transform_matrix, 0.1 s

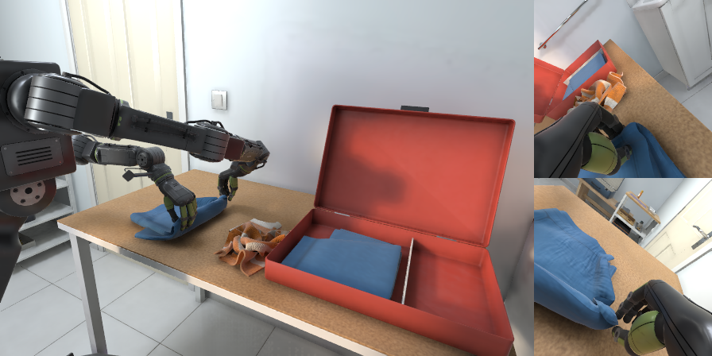R 588 -212 51, 0 7 -100, 6 100 7, 10, tips 15 36 124, 21 60 125, 4 63 125, -13 63 122, -28 60 110. L 328 -222 51, 0 -7 -100, -1 100 -7, 2, tips 15 -42 123, 21 -59 126, 4 -59 125, -13 -55 122, -27 -55 110. Base. Camera -293 -843 501, 84 44 -33, 48 -88 4
right matrix: -0.998 0.061 -0.004 0.588 0.061 0.995 0.073 -0.212 0.009 0.073 -0.997 0.051; gripper: 0.010; thumb: 0.015 0.036 0.124; index: 0.021 0.060 0.125; middle: 0.004 0.063 0.125; ring: -0.013 0.063 0.122; little: -0.028 0.060 0.110
left matrix: -1.000 -0.007 -0.001 0.328 -0.007 0.997 -0.071 -0.222 0.002 -0.071 -0.997 0.051; gripper: 0.002; thumb: 0.015 -0.042 0.123; index: 0.021 -0.059 0.126; middle: 0.004 -0.059 0.125; ring: -0.013 -0.055 0.122; little: -0.027 -0.055 0.110
base: 0.000 0.000 0.000

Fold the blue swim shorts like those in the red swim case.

right matrix: -0.998 0.062 -0.004 0.571 0.062 0.995 0.073 -0.211 0.009 0.072 -0.997 0.049; gripper: 0.047; thumb: 0.015 0.014 0.125; index: 0.021 0.077 0.126; middle: 0.004 0.079 0.126; ring: -0.012 0.076 0.122; little: -0.028 0.080 0.110
left matrix: -1.000 -0.008 0.000 0.327 -0.008 0.997 -0.072 -0.222 0.001 -0.072 -0.997 0.051; gripper: 0.000; thumb: 0.018 -0.065 0.111; index: 0.020 -0.042 0.119; middle: 0.004 -0.051 0.122; ring: -0.012 -0.050 0.120
